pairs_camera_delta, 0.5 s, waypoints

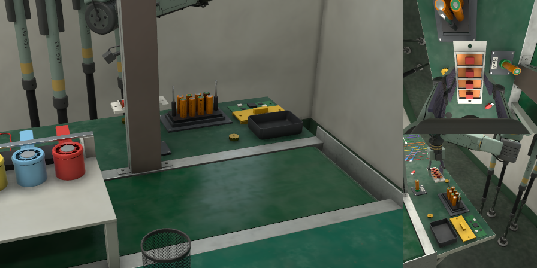R -163 -90 1362, 0 89 45, 33 43 -84, 57. Camera 633, 1 -89 -45

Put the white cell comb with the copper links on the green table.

position x=-12 y=+73 z=+29 rotation rx=-0.3 ry=+0.0 rz=+0.1 grip=-9
